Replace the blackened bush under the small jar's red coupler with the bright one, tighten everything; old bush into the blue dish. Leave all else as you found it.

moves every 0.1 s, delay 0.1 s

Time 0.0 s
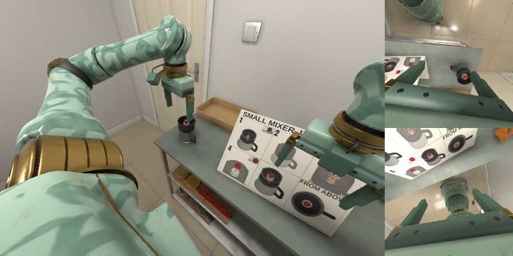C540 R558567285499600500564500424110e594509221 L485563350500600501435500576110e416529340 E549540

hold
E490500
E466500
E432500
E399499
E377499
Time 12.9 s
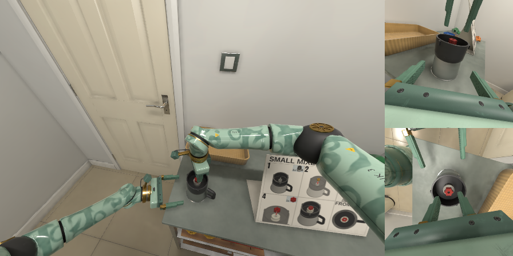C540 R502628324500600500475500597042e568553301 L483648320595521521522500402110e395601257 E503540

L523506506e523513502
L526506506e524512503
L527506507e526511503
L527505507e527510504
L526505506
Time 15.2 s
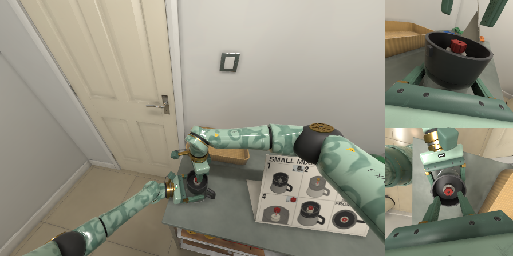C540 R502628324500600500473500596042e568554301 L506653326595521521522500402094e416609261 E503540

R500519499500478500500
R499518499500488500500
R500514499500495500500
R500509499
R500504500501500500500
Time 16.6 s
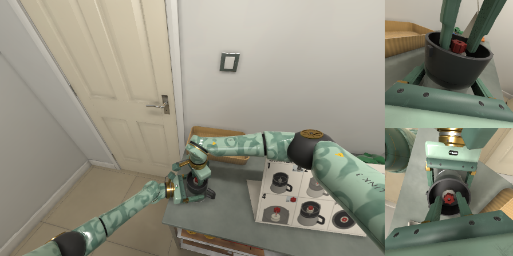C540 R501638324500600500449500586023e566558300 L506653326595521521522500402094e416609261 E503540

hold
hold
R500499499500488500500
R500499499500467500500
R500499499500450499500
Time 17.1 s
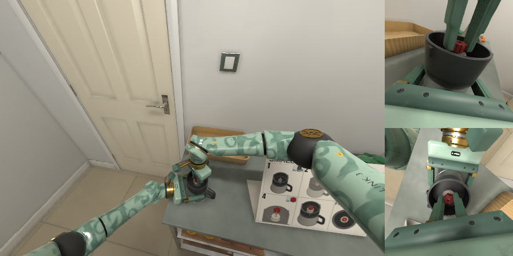C540 R501638324500600500432499573022e565556300 L506653326595521522522500403094e416609261 E503540

R500499499500443499500
R500499500500442499500
R500499500500442499500
R500499500500442500500
R500499500500443500500
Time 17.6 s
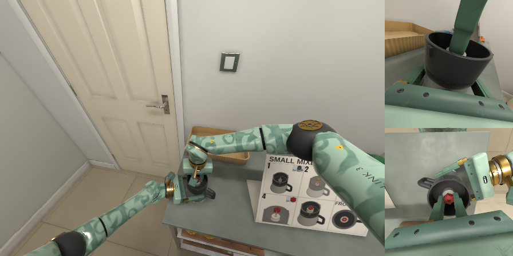C540 R501638324500600500402500479022e563551302 L506653326595521522522500402094e416609261 E503540

R500499500500443499500
R500499499500442499500
R500499499500442499500
R500499499500442499500
R500499500500442499500
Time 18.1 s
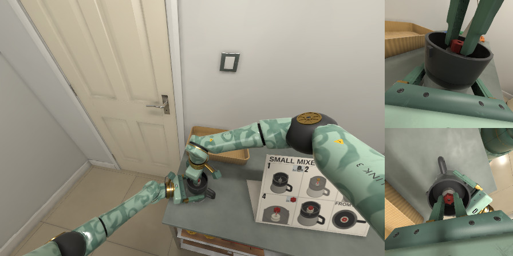C540 R501637324500600500469500405022e561546302 L506653326595521521522501402094e416609261 E503540

R500500500499442500500
R500499500500443499500
R500499499500442499500
R500499499500442499500
R500499499500442500500
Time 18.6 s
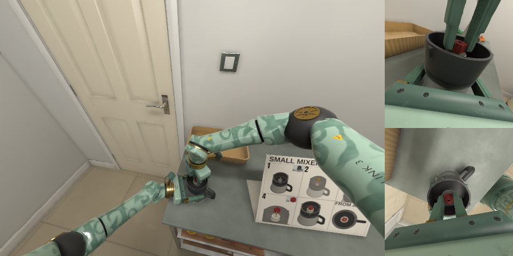C540 R502637324500600500567500426022e559542303 L506653326595521521522501402094e416609261 E503540

R500499499500442500500
R500499499500442499500
R500499499500443499500
R500499499500443499500
R500499499500456500500
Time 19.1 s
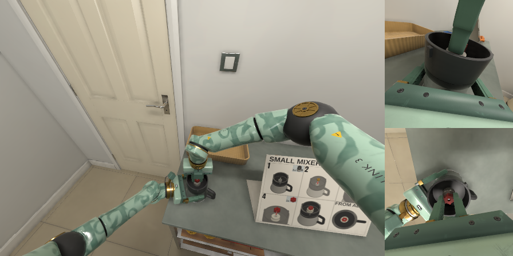C540 R502637324500600500598500520022e557540303 L506653326595521521522501402094e416609261 E503540

R500499499500478500500
R500499499500494500511
hold
hold
hold
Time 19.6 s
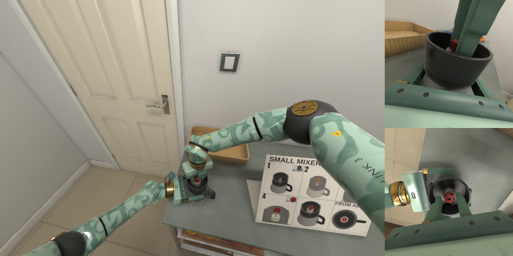C540 R501637324500600500592500539033e557539303 L506653326595521521522500402094e416609261 E503540

R500500500500510500500
R500500500500526500500
R500500500500542500500
R500499500500552500500
R500499500501556500500
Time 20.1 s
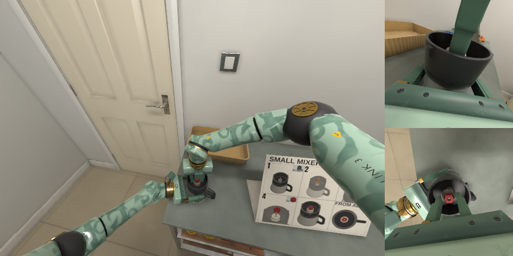C540 R501637324500600500597500477033e557541303 L506653326595521521522500402094e416609261 E503540

R501500499501557500500
R500500499500558501500
R500500499500558501500
R500500500501558500500
R500499499501557500500
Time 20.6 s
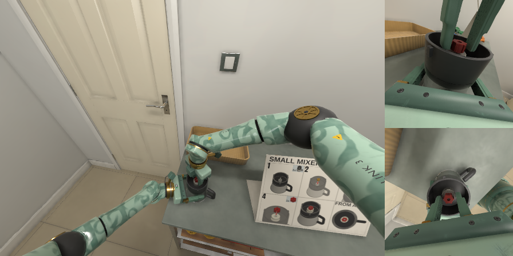C540 R501637324500600500538500408033e559543303 L506653326595521521522500402094e416609261 E503540

R500499500501558501500
R500500500500558501500
R500500500500558501500
R500500499500557500500
R500499499501557500500
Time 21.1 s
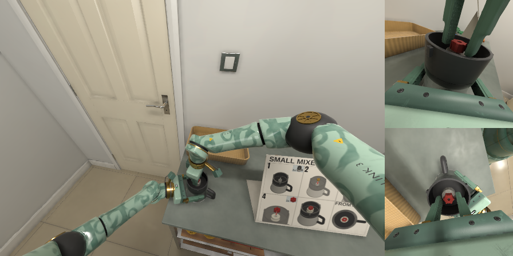C540 R501637324500600500439500421033e561547302 L506653326595521521522500402094e416609261 E503540

R500500499501558500500
R500500499500558500500
R500499500500558501500
R500499500501558500500
R500500499501558500500
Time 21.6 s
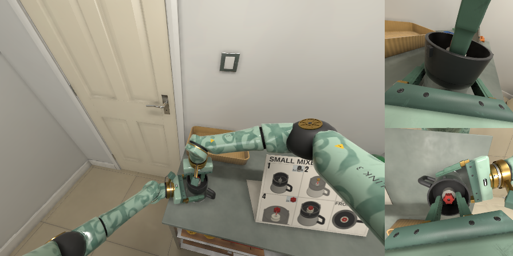C540 R501637324500600500401500513033e563552301 L506653326595521521522500402094e416609261 E503540

R500500499500557500500
R500500500500557501500
R500500500500558501500
R500500499501558500500
R500499499500555500500
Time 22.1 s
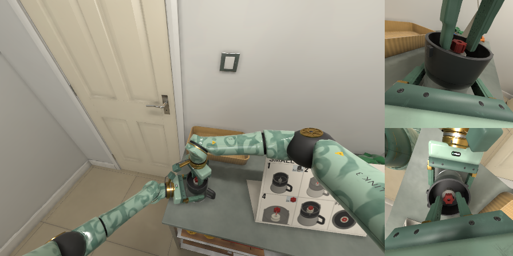C540 R501637324500600500462500592033e566558300 L506653326595521521522500402094e416609261 E503540

R500499499500549500500
R500500500500536500500
R500500499500517500500
hold
hold
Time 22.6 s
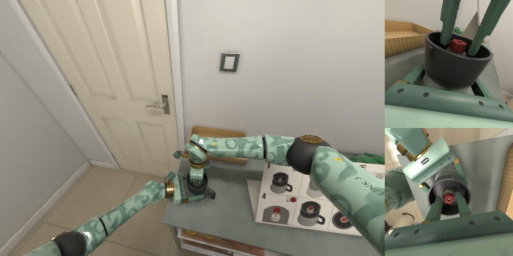C540 R501637324500600500512500599033e566561299 L506653326595521521522500402094e416609261 E503540

hold
R500500500500500500467
hold
hold
hold
R500500499500490500500
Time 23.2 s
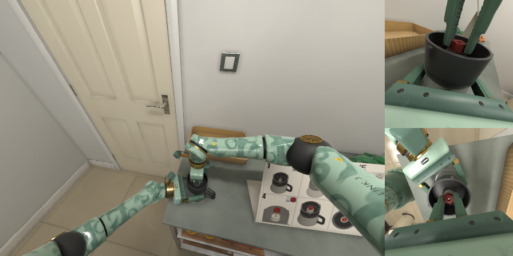C540 R501637324500600500512500599022e566561299 L506653326595521521522500402094e416609261 E503540

R500500499500474500500
R500500499500458500500
R500500499500449499500
R500500499500444499500
R500500499500442500500
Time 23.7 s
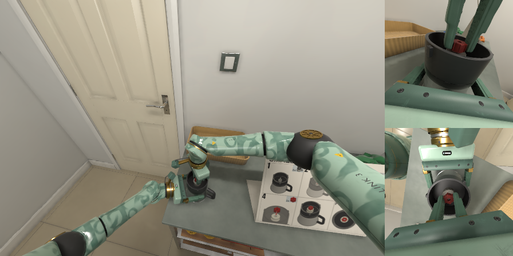C540 R501637324500600500442500582022e565557300 L506653326595521521522500402094e416609261 E503540

R501500499500442500500
R500500499500442499500
R500500499500442499500
R500500499500442499500
R500500499500442499500
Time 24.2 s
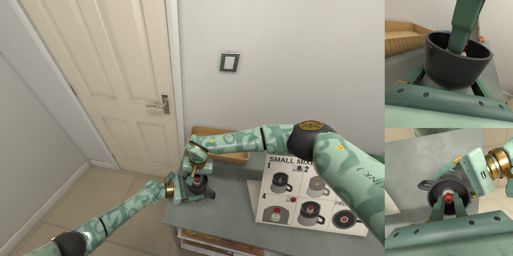C540 R501637324500600500400500491022e563551302 L506653326595521521522500402094e416609261 E503540

R500500499500442499500
R500500499500442499500
R500500499500442499500
R500500499500443499500
R500500500500443499500
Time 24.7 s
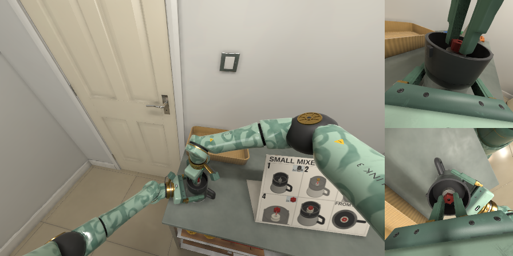C540 R501637324500600500467500405022e561546302 L506653326595521521522501402094e416609261 E503540

R500500500500442499500
R500500500500442499500
R500500499500442499500
R500500499500442499500
R500500499500442499500
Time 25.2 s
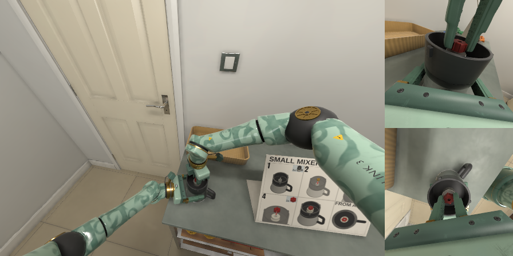C540 R501637324500600500558500418022e559542303 L506653326595521521522501402094e416609261 E503540

R500500499500442499500
R500500500500442499500
R500500500500442499500
R500500499500445499500
R500500499500451500500
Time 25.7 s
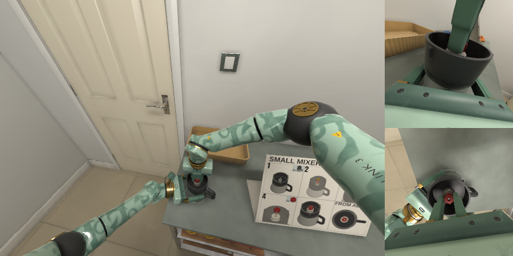C540 R501637324500600500599500516022e557540303 L506653326595521522522501402094e416609261 E503540

R500500499500465500500
R500500499500482500500
R500500499500495500511
hold
hold
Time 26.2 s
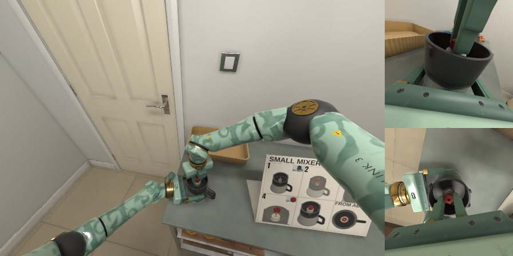C540 R502637324500600500592500539022e556539303 L506653326595521521522501402094e416609261 E503540

hold
hold
hold
R500499500500510500500
R500499500500526500500
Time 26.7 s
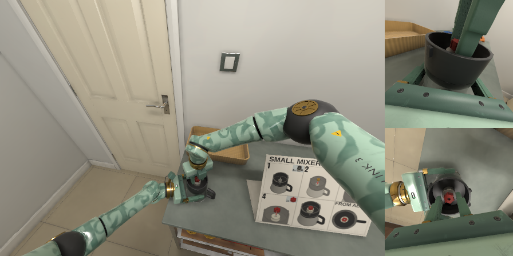C540 R501637324500600500595500530033e557539303 L506653326595521521522500402094e416609261 E503540

R500499500501542500500
R500499500501552500500
R500500500500556501500
R501500500500557501500
R501500499500558500500
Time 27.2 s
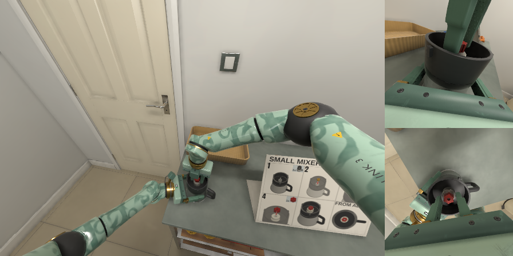C540 R502637324500600500580500440033e558541303 L506653326595521521522500402094e416609261 E503540

R500499499501558500500
R500500500501558501500
R500500500501558501500
R500500499500558501500
R500499499500558500500
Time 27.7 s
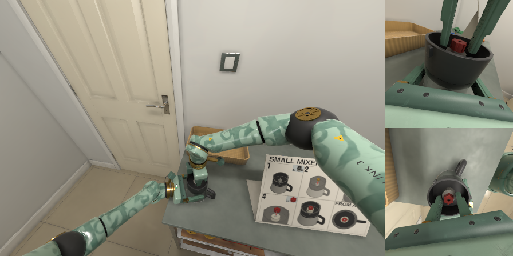C540 R502637324500600500487500401033e560544303 L506653326595521521522500402094e416609261 E503540

R500499500500557500500
R500500500501558500500
R500500500501558501500
R500500499501558501500
R500499499500557500500
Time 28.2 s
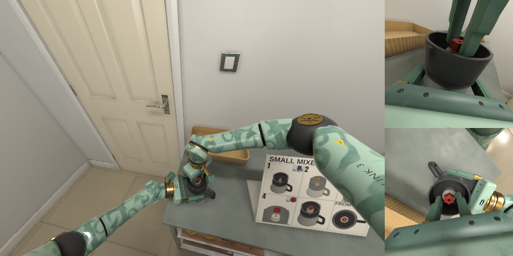C540 R502637324500600500412500452033e562549302 L506653326595521521522500402094e416609261 E503540

R500499499500557500500
R500500499500558500500
R500500500501558501500
R500500500501558501500
R500500499500558500500
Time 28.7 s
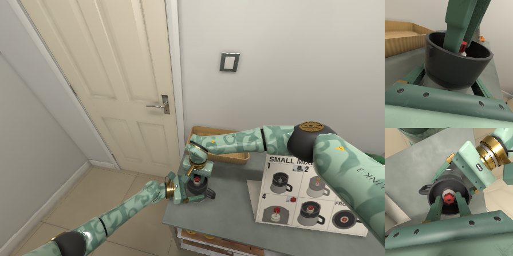C540 R502637324500600500420500561033e565554301 L506653326595521521522500402094e416609261 E503540

R500500499500558500500
R500499500500558500500
R500500499500554501500
R500500499501549501500
R500500499501536500500
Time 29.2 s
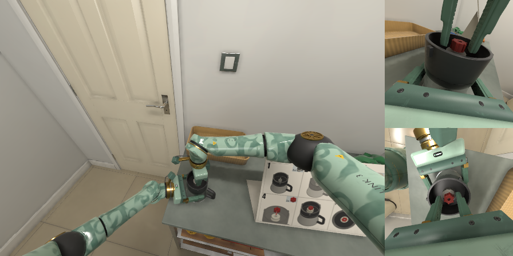C540 R502637324500600500497500600033e566560299 L506653326595521521522500402094e416609261 E503540

R500499499500518500500
R499499500
hold
hold
R500500499500499500467
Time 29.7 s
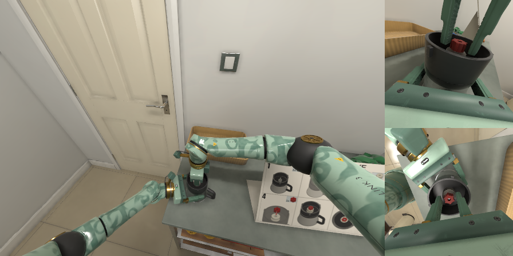C540 R502637324500600500513500599033e567561299 L506653326595521521522500402094e416609261 E503540

hold
hold
hold
R500500499500491500500
R500500499500474499500
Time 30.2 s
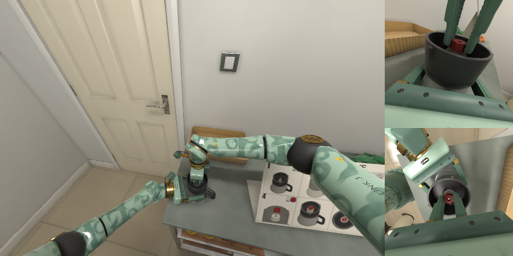C540 R502637324500600500503500600022e566561299 L506653326595521521522500402094e416609261 E503540

R500500499500458499500
R500500499499448499500
R500500499499444499500
R500500499500443499500
R500500499500442500500
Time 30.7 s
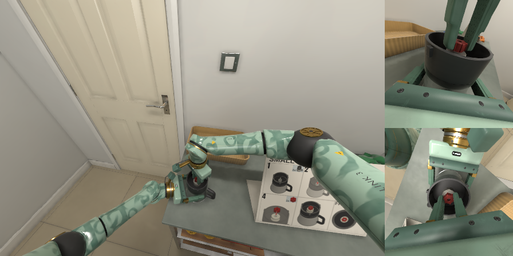C540 R501637324500600500427500568022e565555301 L506653326595521521522500402094e416609261 E503540

R501500499500442499500
R500500499500442499500
R500500499500442499500
R500500499500442499500
R500500499500443499500
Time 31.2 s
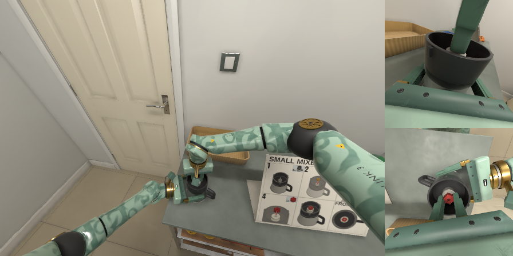C540 R501637324500600500405500470022e563550302 L506653326595521521522500402094e416609261 E503540

R500500499500442499500
R501500499500442499500
R500500499500442499500
R500500500500442499500
R500500500500442499500
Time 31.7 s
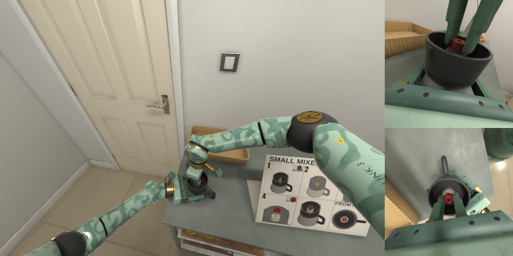C540 R501637324500600500478500402022e560545303 L506653326595521521522501402094e416609261 E503540

R500500499500443499500
R500500499500442499500
R500500499500442499500
R500500500500442499500
R500500499500442499500
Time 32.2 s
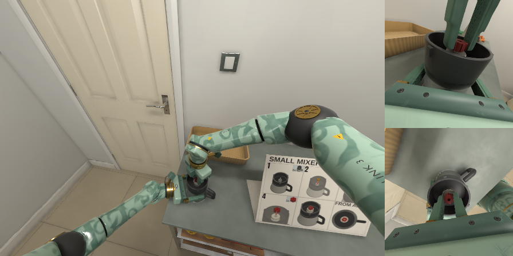C540 R501637324500600500574500432022e558542303 L506653326595521521522501402094e416609261 E503540

R501500499500442499500
R500500499500442499500
R500500500500445499500
R500500500500451499500
R500500499500464500500
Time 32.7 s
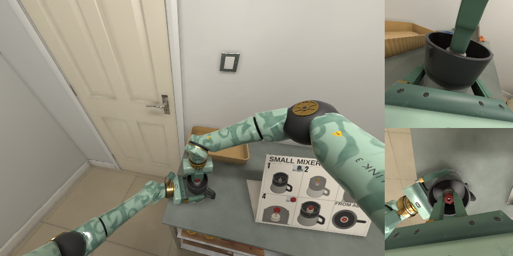C540 R502637324500600500597500524022e557539303 L506653326595521521522500402094e416609261 E503540

R500500499500483500500
R500500499500496500511
hold
R500500500500500500500
hold
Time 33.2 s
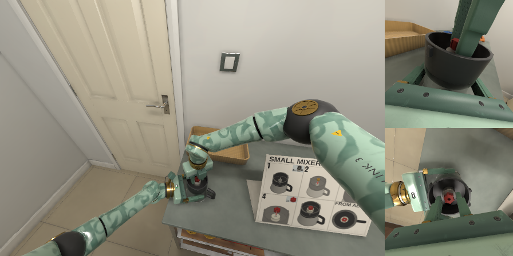C540 R502637324500600500592500539033e556539303 L506653326595521521522500402094e416609261 E503540

R500499500500510500500
R500499499500526500500
R500499500500542500500
R500500500501552500500
R500500500501556500500
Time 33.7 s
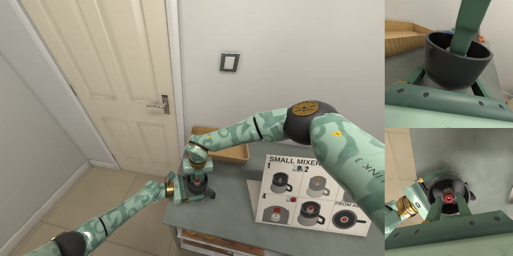C540 R501637324500600500599500487033e557540303 L506653326595521521522500402094e416609261 E503540

R500500499500557501500
R501499499500558501500
R500499499501558501500
R500500500501558500500
R500500500500558500500
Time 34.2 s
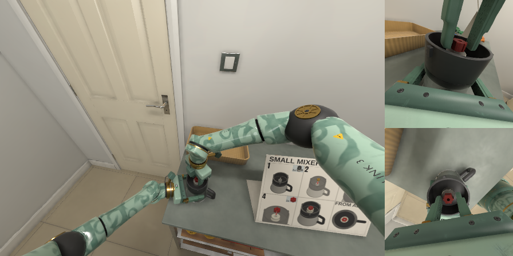C540 R502637324500600500538500408033e559543303 L506653326595521521522500402094e416609261 E503540

R500500500500557501500
R500499499501557501500
R500499499501558500500
R500500499500558500500
R500500500500558501500
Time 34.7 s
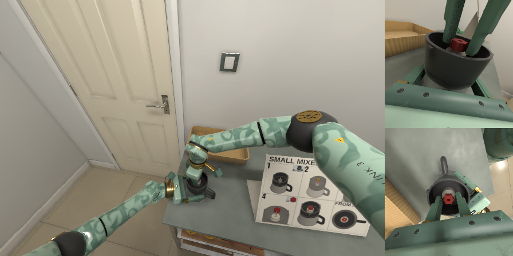C540 R502637324500600500431500427033e561546302 L506653326595521521522500402094e416609261 E503540

R501500500501558500500
R500500499501558500500
R500499499500558500500
R500499499500558501500
R500500500501557501500
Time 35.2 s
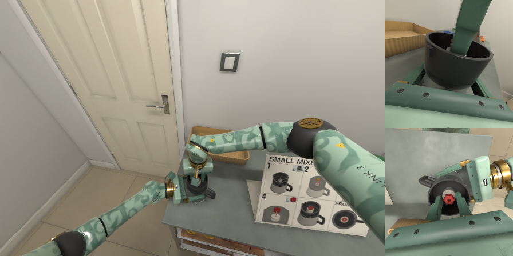C540 R502637324500600500401500513033e564551302 L506653326595521521522500402094e416609261 E503540

R500500499501557500500
R500500499500558500500
R499500499500558500500
R500500500500558500500
R500500500501554501500
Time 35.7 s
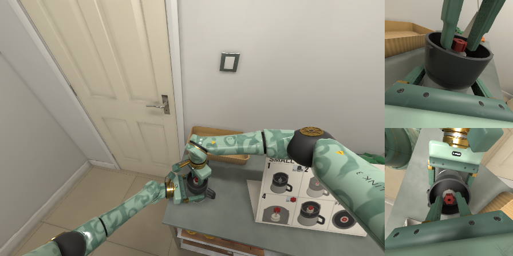C540 R501637324500600500462500592033e565557300 L506653326595521521522500402094e416609261 E503540

R500499500501549501500
R500499499500536500500
R500500499500517500500
R500500500500504500500
hold
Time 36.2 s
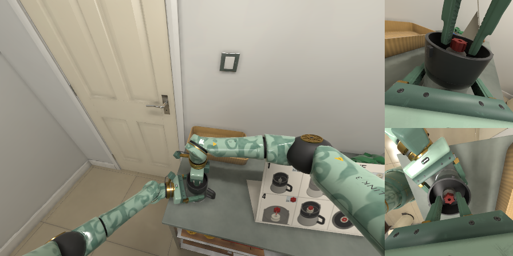C540 R502637324500600500512500599033e566561299 L506653326595521521522500402094e416609261 E503540

hold
R500499499500500500467
hold
hold
hold
R500500499500490500500
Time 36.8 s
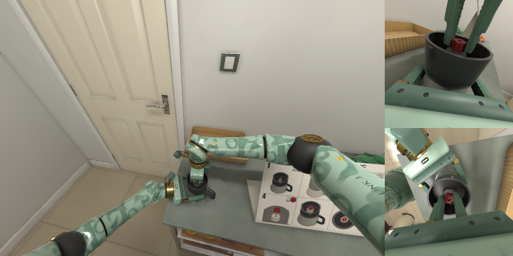C540 R502637324500600500513500599022e566561299 L506653326595521521522500402094e416609261 E503540

R500500499500473500500e498490503
R500500499500458500500
R500499499500449499500
R500499499500444499500
R500499499500443499500
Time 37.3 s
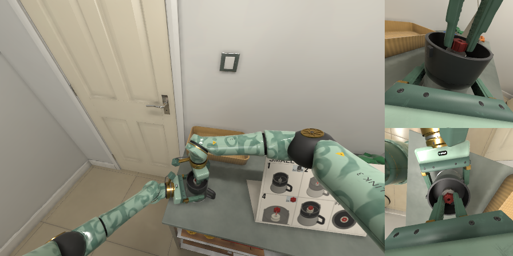C540 R502637324500600500451500587022e565555301 L506653326595521521522500402094e416609261 E503540

R500500499500443499500
R500500499499442499500
R500499499499442499500
R500499499500442499500
R500499499500442499500
